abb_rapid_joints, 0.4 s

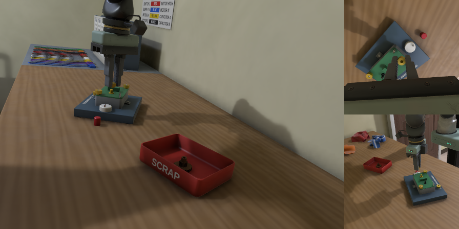R joints -25 45 4 74 -3 61 -87, 600 287 96, 0 0 -100, -90 -44 0, 16. Torso joints 452. Camera 449 -385 256, 42 85 -32, 91 -40 14
MoveAbsJ [-24.9,45.4,3.8,73.9,-2.9,60.9,-87.1], vmax, fine, tool0;
g_MoveTo 15.7;
Set_torso [451.7];

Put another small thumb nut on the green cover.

MoveAbsJ [-17.8,49.3,15.3,69.3,-13.2,62.9,-135.6], vmax, fine, tool0;
g_MoveTo 0.0;
